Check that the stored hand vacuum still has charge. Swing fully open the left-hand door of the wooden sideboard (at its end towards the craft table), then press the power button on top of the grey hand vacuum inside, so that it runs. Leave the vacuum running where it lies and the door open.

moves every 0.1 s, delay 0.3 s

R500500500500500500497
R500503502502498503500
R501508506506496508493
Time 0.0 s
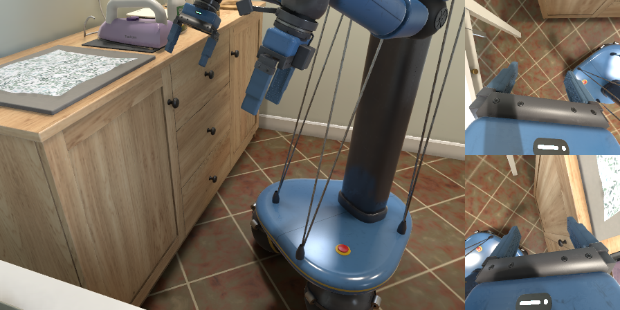C531 R470573494460584463412476540094e563536552 L515567403467594497546519587094e597536448

R502514510510493512500
R503517512514490515488
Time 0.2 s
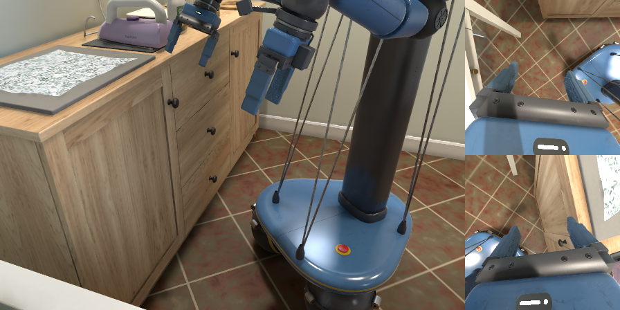C531 R470573494460584464412475540094e563536552 L515567403467594497546519587094e597536448

R503519513517488515500
R503520513520486515496
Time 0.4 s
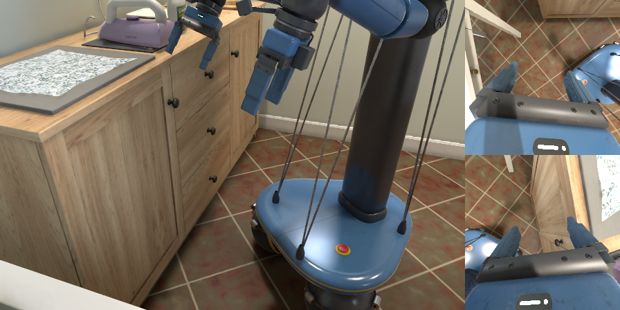C531 R470575496455583467412466535092e565535553 L515567403467594497546519587094e597536448

R502521513521485514500
R502520513522485512496
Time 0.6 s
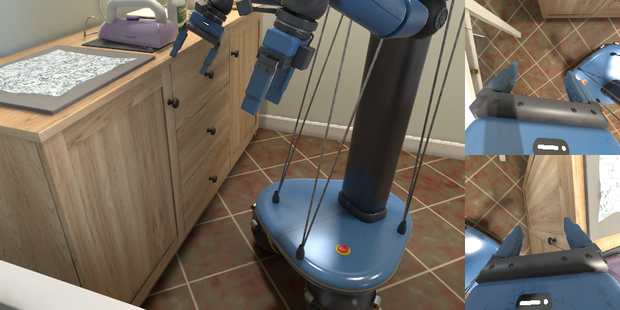C531 R471579498448581472415453523082e568534556 L515567403467594497546519587094e597536448

R502519513523485511500
R502519512523485510500
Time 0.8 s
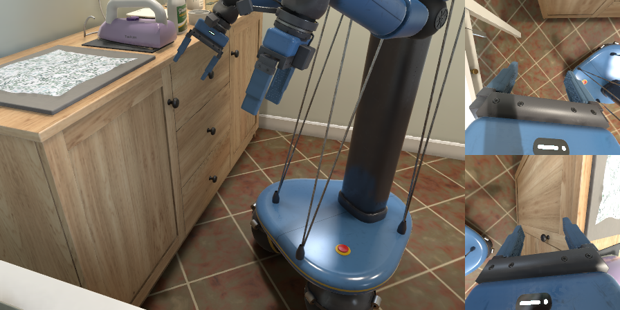C531 R471584501442579479419442505078e571534558 L515567403467594497546519587094e597536448

R503520512523485509500
R502520513523485508500
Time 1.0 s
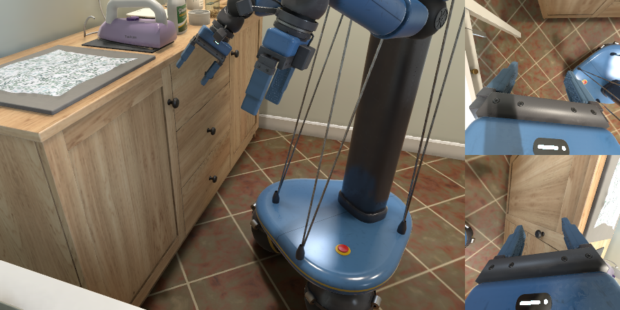C531 R472588504437577486425436485074e571533560 L515567403467594497546519587094e597536448

R502520513523485507500
R503521514524485507500
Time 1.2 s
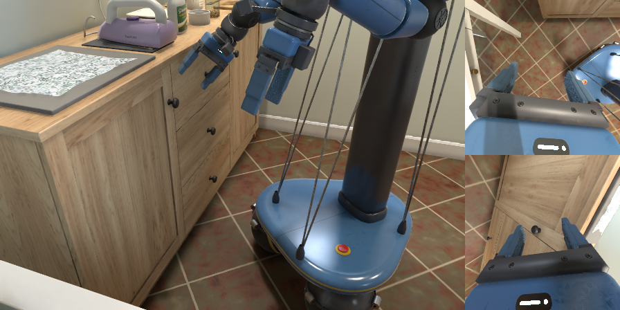C531 R472593507433574491433435465074e571533562 L515567403467594497546519587094e597536448

R503522514524485506500
R503521513522486504500
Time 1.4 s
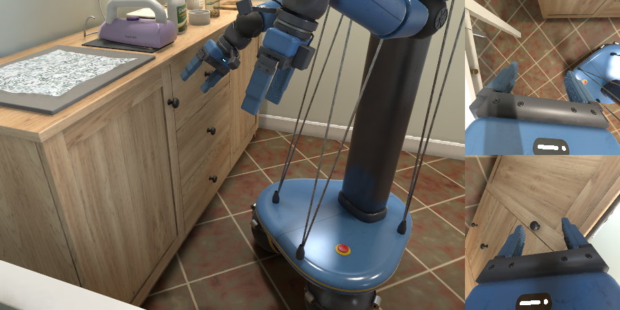C531 R473597510430571496441439446074e571533563 L515567403467594497546519587094e597536448

R502518511519488502500
R502515509516490501500
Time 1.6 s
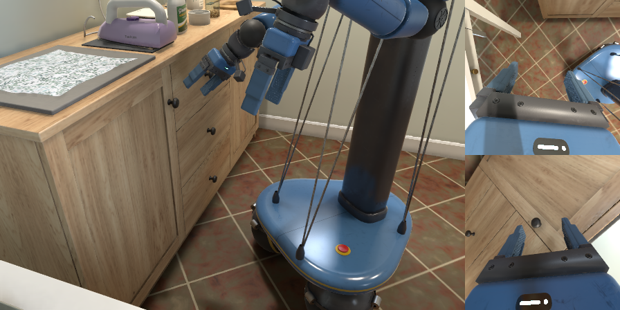C531 R473602513426568501452448429074e571533563 L515567403467594497546519587094e597536448

R501510506510494501500
hold
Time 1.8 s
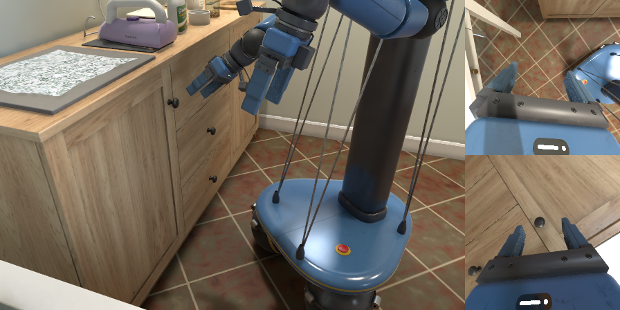C531 R474607515425565504461460417074e570533563 L515567403467594497546519587094e597536448

R500500500
R501500500500500500500
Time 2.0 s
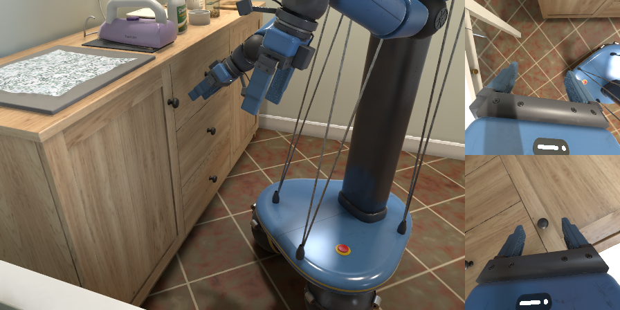C531 R474610517424564506467469411074e569533563 L515567403467594497546519587094e597536448

hold
R500500500500500500494
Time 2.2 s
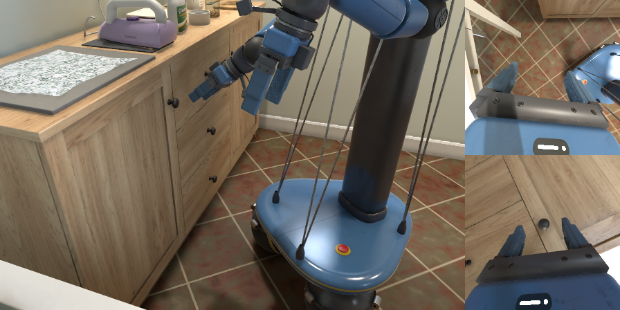C531 R474610517423564506468470410074e569533562 L515567403467594497546519587094e597536448

R493502502
R484505505500500500486
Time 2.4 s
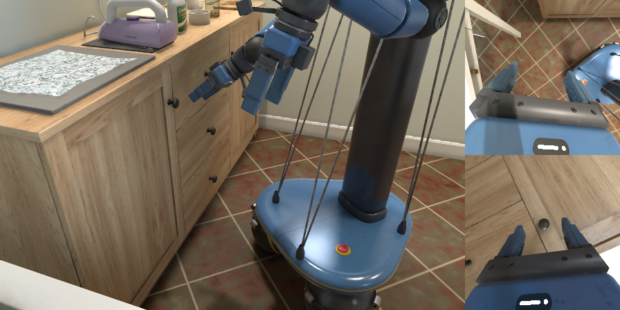C531 R474610517423564506468471410074e569533562 L515567403467594497546519587094e597536448

R476508507
R470510508500500499491
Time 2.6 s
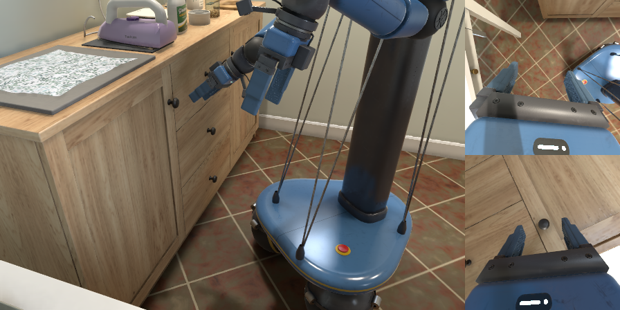C531 R474611517423564506468470410074e569533562 L515567403467594497546519587094e597536448

R470512508
R474512506500500500497
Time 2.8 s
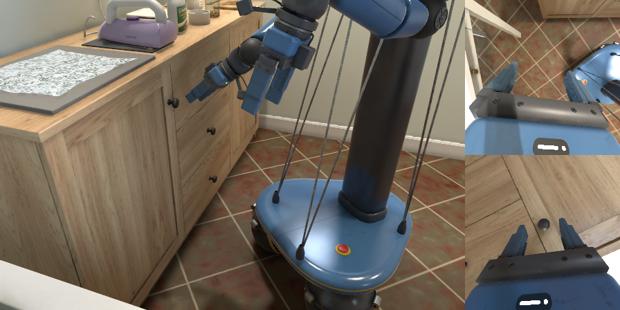C531 R470612519423564506468470410060e568534560 L515567403467594497546519587094e597536448

R480511504
R484509502
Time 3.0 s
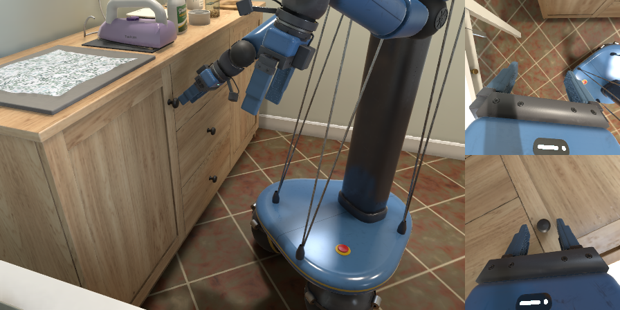C531 R463614521424564506468471410055e566535555 L515567403467594497546519587094e597536448

R491506501
R497502500
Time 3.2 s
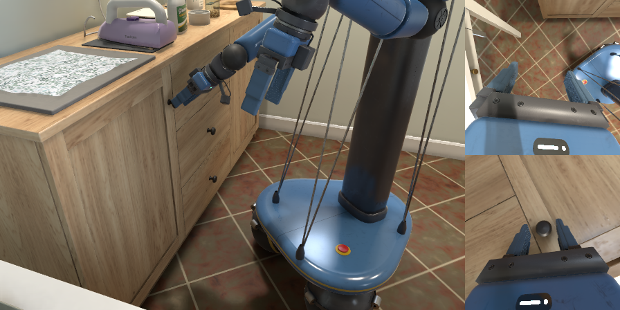C531 R457617522424564506468471410052e562536552 L515567403467594497546519587094e597536448

hold
R500499500500500500460
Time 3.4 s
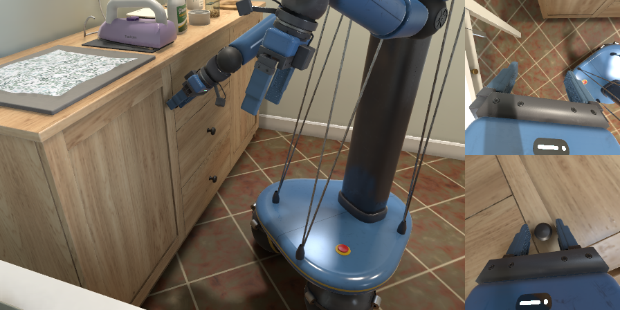C531 R454619522424564506468471410052e558536549 L515567403467594497546519587094e597536448

R500500500500500500460
R501500500500500500460
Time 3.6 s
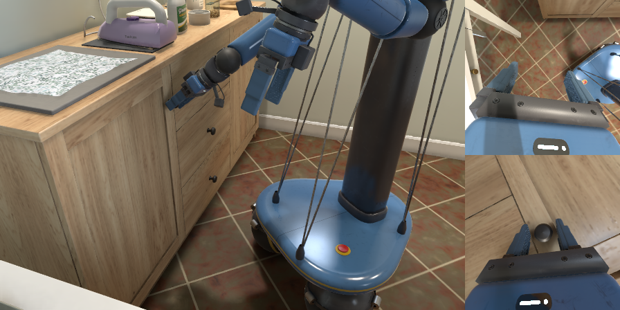C531 R454620522424564506468471410052e557536549 L515567403467594497546519587094e597536448

hold
hold
hold
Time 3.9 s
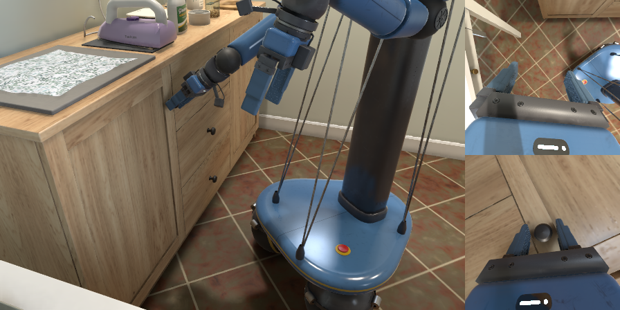C531 R454620522424564506468471410052e557536549 L515567403467594497546519587094e597536448

hold
hold
R500500500500500500460
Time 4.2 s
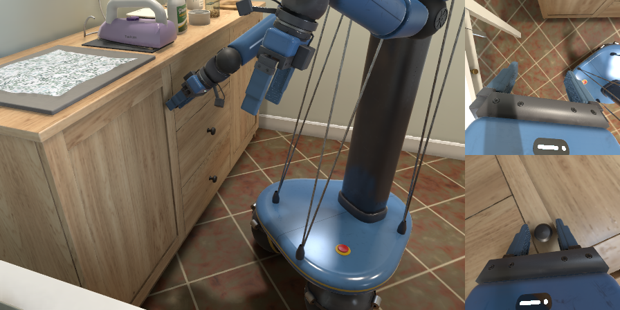C531 R454620522424564506468471410052e557536549 L515567403467594497546519587094e597536448

R500500501
hold
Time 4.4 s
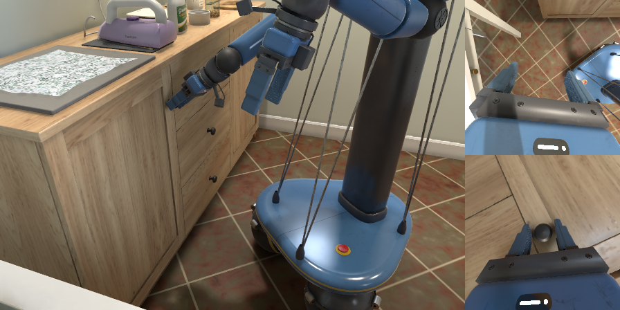C531 R454619522424564506468471410040e557536549 L515567403467594497546519587094e597536448

hold
hold
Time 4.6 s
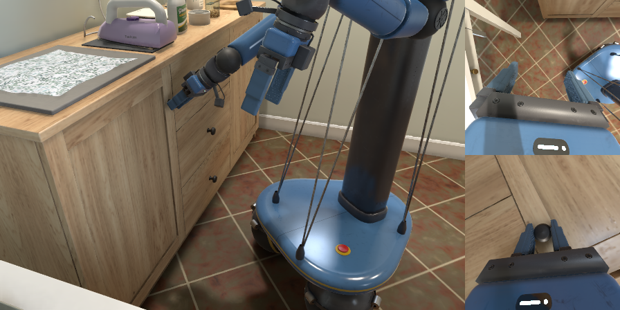C531 R454619522424564506468471410034e557536549 L515567402467594497546519587094e597536448

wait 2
R504500499500501500500
R508500498500503500500
R513500496500504500500
R519500493500505500500
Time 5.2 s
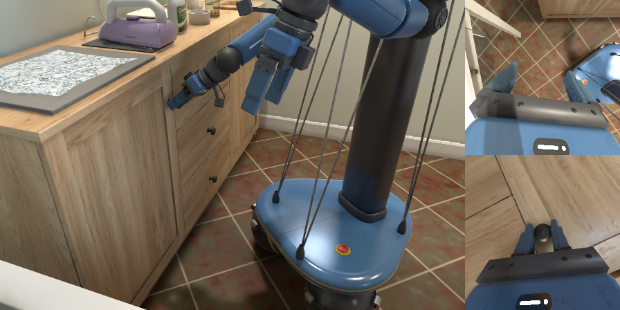C531 R454619522424564506468471410034e557536549 L515567402467594497546519587094e597536448

R524500490499506499500 L501499500
R528500488499507499500
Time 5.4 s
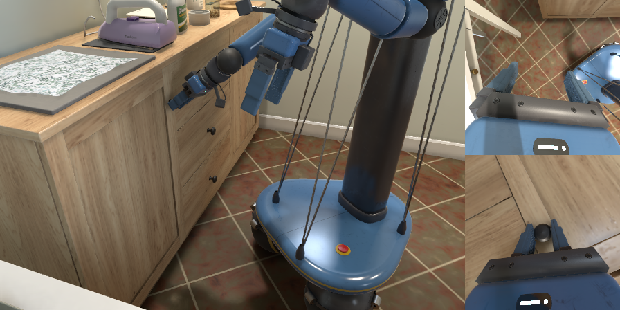C531 R455619522424564507467471410034e558536549 L515567403467594497546519587094e597536448

R531500486499507500500
R533500483499508500500
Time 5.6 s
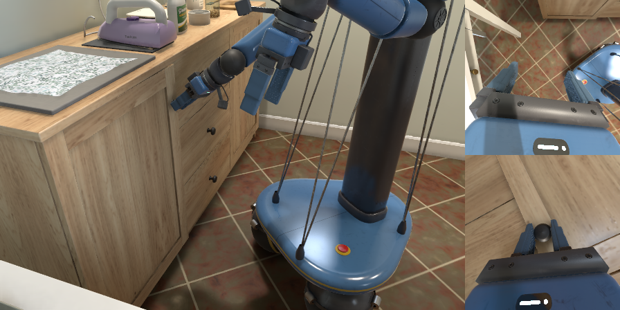C531 R458619520424564510464471411034e558536550 L515567403467594497546519587094e597536448

R535500480499509500500
R536500478499509500500 L501500500
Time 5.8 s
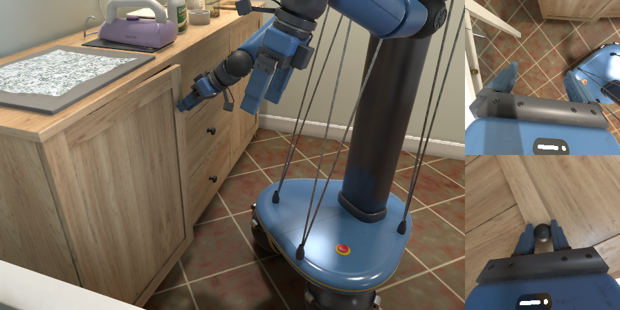C531 R462619519424564513461471413034e559536552 L515567403467594497546519587094e597536448

R534500478500509500500
R531500478500508500500
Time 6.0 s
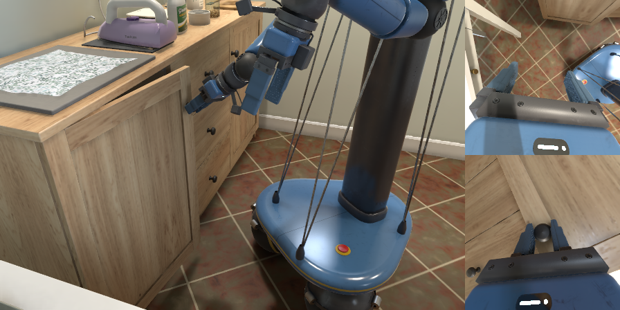C531 R471619514426564519454471416034e558536553 L515567402467594497545519587094e597536448

R527500480500508500500
R523500482499507500500 L500499501500500500495
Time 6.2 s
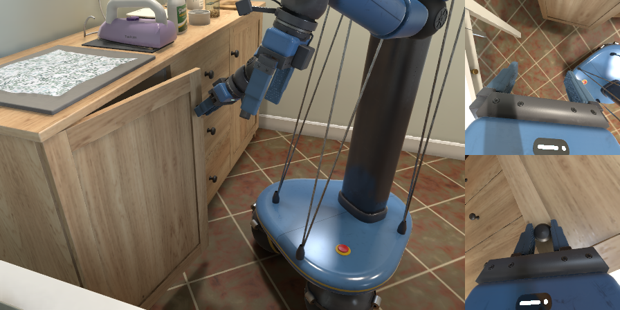C531 R479619509427564524448471420034e556536552 L515567402467594497546519587094e597536448

R519500485499506500500 L496499505499502501500
R516500487499505500500 L491499510498504502488
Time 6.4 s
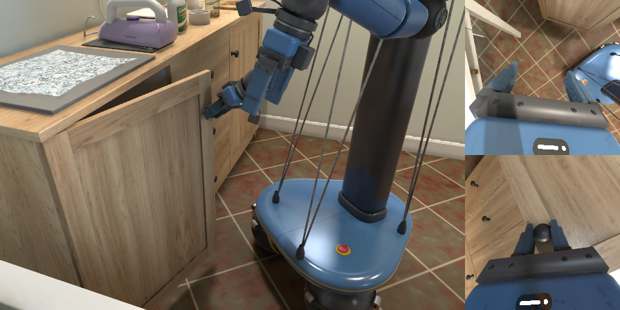C531 R486619504429564529443471423034e553536548 L515567402467594497546519587094e597536448

R512500490499504500500 L488499515497506503500
R509500493499503500532 L486500518496508503489
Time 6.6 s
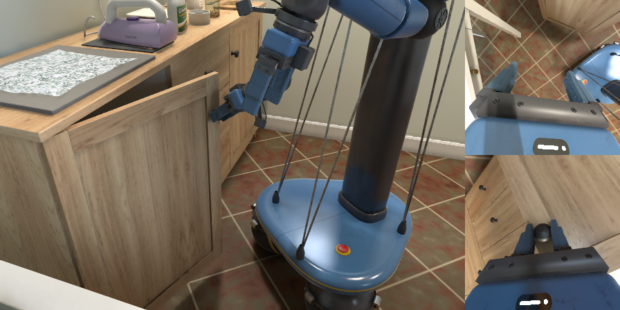C531 R491619500430564533439471427034e551536543 L515567403467594497546519587094e597536448

R506500496 L483500520495510503500
L480500522493512504489
